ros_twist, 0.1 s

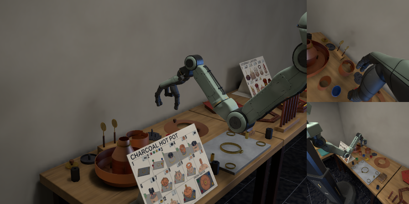R 609 -365 284, 0 0 -100, 88 -47 0, 77, tips 20 8 149, 31 104 150, 8 105 150, -14 48 80. Base. Camera 535 1250 872, 9 -94 -34, -99 -10 2

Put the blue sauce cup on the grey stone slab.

twist: {linear: {x: -0.005, y: -0.001, z: -0.220}, angular: {x: 0.00, y: 0.00, z: 0.00}}
gripper: {position: 0.077}
thumb: {thumb_x: 0.000, thumb_y: 0.000, thumb_z: 0.000}
index: {index_x: 0.000, index_y: 0.000, index_z: 0.000}
middle: {middle_x: 0.000, middle_y: 0.000, middle_z: 0.000}
ring: {ring_x: 0.000, ring_y: 0.000, ring_z: 0.000}
cmd_vel: {linear: {x: 0.000, y: 0.000}, angular: {z: 0.00}}
